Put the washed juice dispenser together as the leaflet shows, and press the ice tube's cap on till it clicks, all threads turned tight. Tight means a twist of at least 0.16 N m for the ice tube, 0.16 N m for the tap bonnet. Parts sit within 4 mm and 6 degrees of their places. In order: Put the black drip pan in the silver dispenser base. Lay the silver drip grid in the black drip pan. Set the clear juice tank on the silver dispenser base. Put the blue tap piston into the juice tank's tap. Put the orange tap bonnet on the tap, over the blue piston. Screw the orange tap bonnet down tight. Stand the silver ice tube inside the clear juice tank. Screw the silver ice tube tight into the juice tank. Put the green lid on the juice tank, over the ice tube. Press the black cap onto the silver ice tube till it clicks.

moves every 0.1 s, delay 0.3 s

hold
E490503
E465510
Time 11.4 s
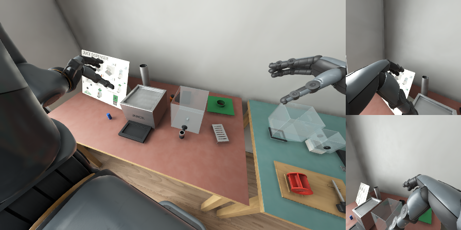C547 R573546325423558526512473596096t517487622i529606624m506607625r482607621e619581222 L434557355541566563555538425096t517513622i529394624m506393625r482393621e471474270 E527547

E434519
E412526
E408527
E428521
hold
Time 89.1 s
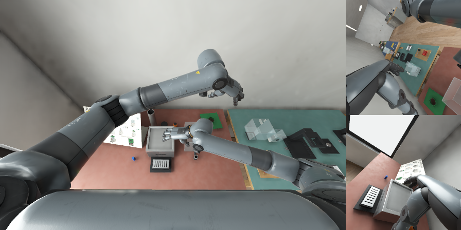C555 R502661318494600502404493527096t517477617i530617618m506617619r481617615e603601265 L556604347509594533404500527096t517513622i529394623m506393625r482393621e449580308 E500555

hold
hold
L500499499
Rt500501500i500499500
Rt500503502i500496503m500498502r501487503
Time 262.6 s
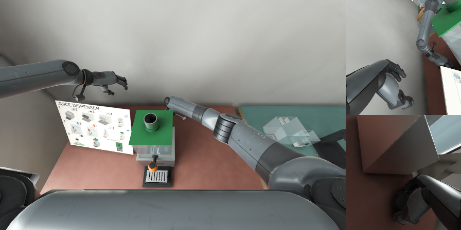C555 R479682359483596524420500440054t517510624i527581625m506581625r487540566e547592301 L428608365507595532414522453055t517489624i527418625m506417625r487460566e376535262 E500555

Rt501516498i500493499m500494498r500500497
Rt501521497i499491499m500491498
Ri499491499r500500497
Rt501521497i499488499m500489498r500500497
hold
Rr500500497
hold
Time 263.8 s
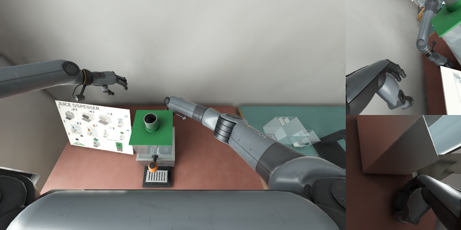C555 R479681359483596524420500440050t516512623i526578625m506579624r487541559e549592301 L428608365507595532414522453055t517489624i527418625m506417625r487460566e376535262 E500555

R492447496500499500500e522480509
R491444495500498500500e518478509
R490443495e513478509
R490443495499498501500e510477508
R491444495
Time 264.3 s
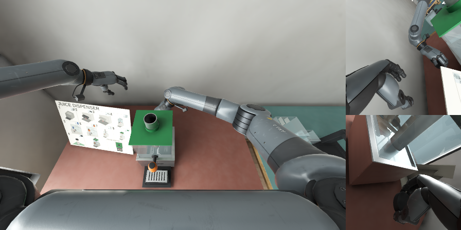C555 R477658358483595524421501439050t517512623i526578625m506579624r487542557e564583306 L428608365507595532414522453055t517489624i527418625m506417625r487460566e376535262 E500555

R491444495500498500500
R490443495
R491443492499498500500e501475507
R493445488499498500500e503473506
R496447481500498500500
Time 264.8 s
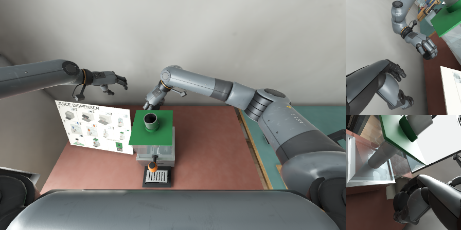C555 R472626354481595524423501436050t517512623i526578625m506579624r487542557e569571310 L428608365507595532414522453055t517489624i527418625m506417625r487460566e376534262 E500555

R500451474500498500500
R503457465500497500500
R507465458499497500500
R511472453499497500500
R513479450499497500500e522489492
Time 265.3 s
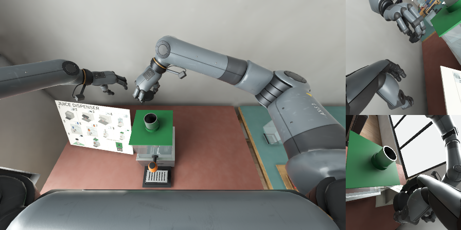C555 R469596345481595523425501434050t517512623i526578625m506579624r487542557e573558312 L428608365507595532414522453055t517489624i527418625m506417625r487460566e376534262 E500555

R512487451499498500500
R511496457500498500500
R508507470499498500500
R503516486499499500500
R501516497
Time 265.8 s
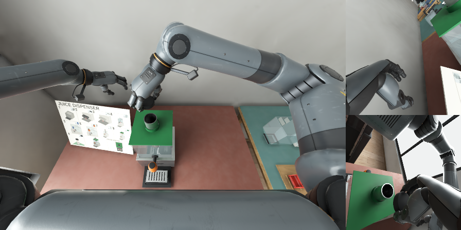C555 R475582320480595522428501430050t517512623i526578625m506579624r487542557e584553309 L428608365507595532414522453055t517489624i527418625m506417625r487460566e376534262 E500555

R500509500
hold
hold
R500499499
Rt501521497r500501499
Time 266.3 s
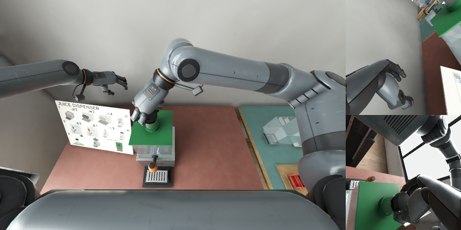C555 R477588312480596521430501429050t517512623i526578625m506579624r487542557e588555306 L428608364507595532414522453055t517489624i527418625m506417625r487460566e376534262 E500555

hold
hold
hold
Rt502525496i499487498m500488497
R500501500500500499500t503536491i499482496m500483495r500500501
R500502500499500499500t503537491i499481496m500482495
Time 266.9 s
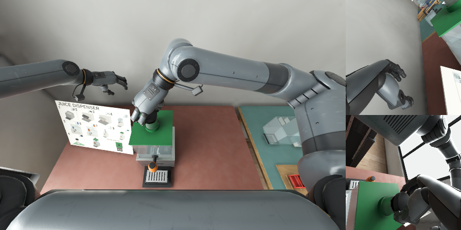C555 R477588312479596521430501429050t517512623i526578625m506579624r486543556e588555307 L428608365507595532414522453055t517489624i527418625m506417625r487460566e376534262 E500555

R500503500t504538490i499480496m500481494
R500505500t504538490
R500506500
R500506499
R501505499
R500500500
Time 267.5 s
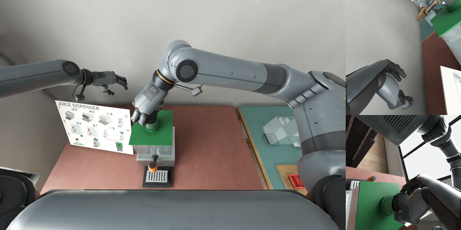C555 R477589312480596521430501429049t516513623i526578625m506578624r486543557e588556307 L428608365507595532414522453055t517489624i527418625m506417625r487460566e376534262 E500555

hold
hold
hold
hold
hold
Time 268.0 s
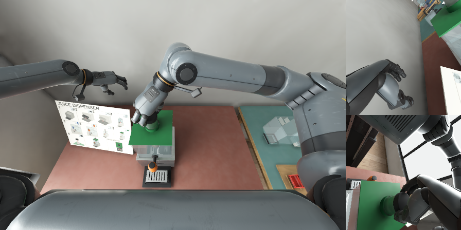C555 R477590312480596520430501429049t516513624i526578625m506578624r486543557e588557307 L428608365507595532414522453055t517489624i527418625m506417625r487460566e376534262 E500555

R500497500
R500495500
R500496500
hold
hold
hold
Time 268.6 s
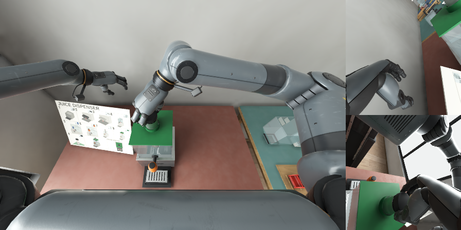C555 R477589312480596521430501429049t516513624i526578625m506578624r486543557e588556307 L428608365507595532414522453055t517489624i527418625m506417625r487460566e376534262 E500555

R500500500500500499500t505539490m500481495r500500499
R500499500499500498500
R500500499
R500502500
R500505500
R500506500
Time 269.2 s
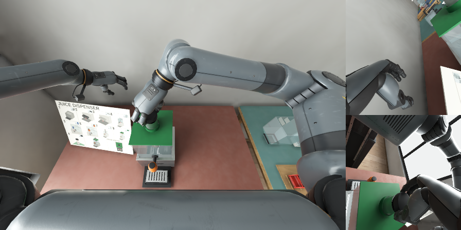C555 R477589312482596520430501429049t516513624i526578625m506578624r486543556e587556307 L428608365507595532414522453055t517489624i527418625m506417625r487460566e376534262 E500555

R500505500
R500500500
hold
hold
hold
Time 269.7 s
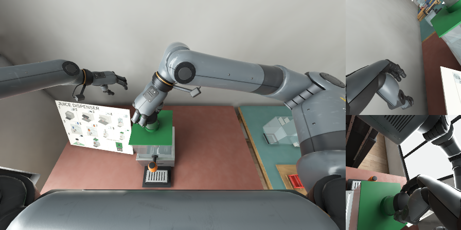C555 R477591312482596520430501429049t516513624i526578625m506578624r486543556e587556307 L428608365507595532414522453055t517489624i527418625m506417625r487460566e376534262 E500555

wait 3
R500501500
R500504500
R500506500
R500506500
R500508500
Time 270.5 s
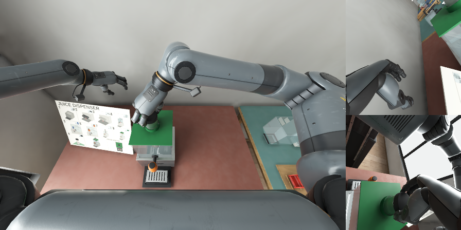C555 R477590312482596520430501429049t517513624i526578625m506578624r486543556e587556307 L428608365507595532414522453055t517489624i527418625m506417625r487460566e376534262 E500555

R500510500499500499500
R500511500
R500513501
R500514501
R500514501
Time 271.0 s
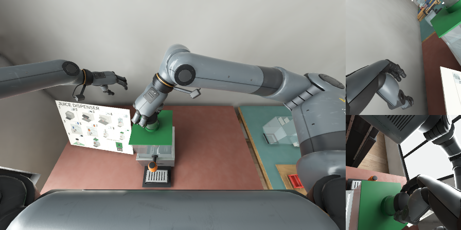C555 R477592312481596520429501429049t516512624i526577625m506578624r486543556e587557307 L428608365507594532414522453055t517489624i527418625m506417625r487460566e376535263 E500555

R500515501
R500516501
R500517501
R500518502
R499501502499500499500t505539490
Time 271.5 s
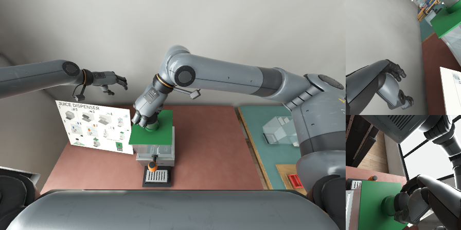C555 R477592312481596521429501429049t515512623i526577624m506578624r486543556e587558308 L428608365507594532414522454055t517489624i527418625m506417625r487460566e375535263 E500555

hold
hold
L500500500
hold
hold
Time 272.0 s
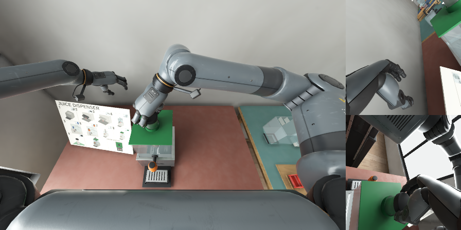C555 R477592312482596520429501429049t515512623i526577624m506577624r486543556e587557307 L428608365507595532414522453055t517489624i527418625m506417625r487460566e376534262 E500555

R500502501499499499500
R500500501
R499499501
R500498501
R500497501
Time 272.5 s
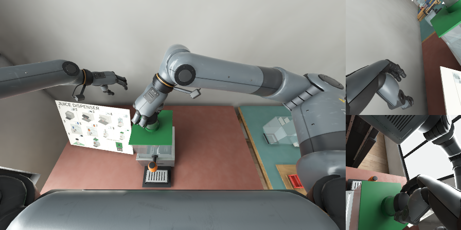C555 R477592312482596519430501429049t516512623i526577624m506578624r486543556e587557307 L428608365507595532414522453055t517489624i527418625m506417625r487460566e376535262 E500555

R500495501
R500494501t503538490
R500500499
hold
R501500499
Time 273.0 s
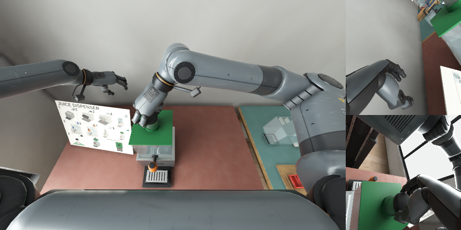C555 R477591312482597519430501429049t516512623i526577625m506578624r486543556e587557307 L428608364507595532414522453055t517489624i527418625m506417625r487460566e376534262 E500555

hold
hold
hold
Rt501529494i499485497m500485496
R500499501t500510499i500495499m500495499
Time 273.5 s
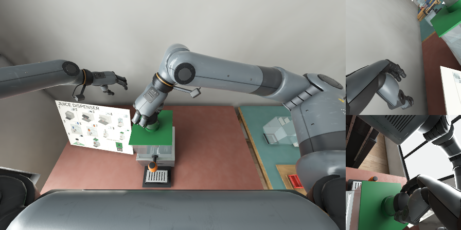C555 R477592312482597519430501429049t516512623i526577625m506578624r486543556e587558307 L428608365507595532414522453055t517489624i527418625m506417625r487460566e376534262 E500555

Rt500499500i500501500m500501500
Rt500499500i500501500m500501500
Rt500499500i500501500m500501500
Rt500498500i500502500m500502500
R500500500t500495500i500505500m500505500r500499502
Rt501492500i501511500m500511500r500499505
Rt501494500i501509500m500508500r500499505
Rt501497500i500505500r500499505
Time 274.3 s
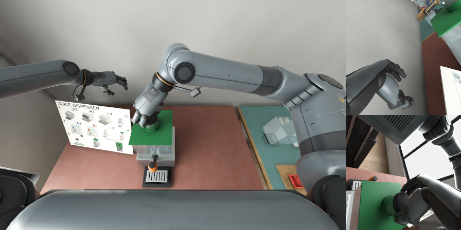C555 R477591312482597519430501429055t516509623i527580625m506581625r486543556e587557307 L428608365507595532414522453055t517489624i527418625m506417625r487460566e376535262 E500555

Rr500499505
Rt500501500i500499500r500499504
R500498500i500499500r500499503
R500487500
R500475500
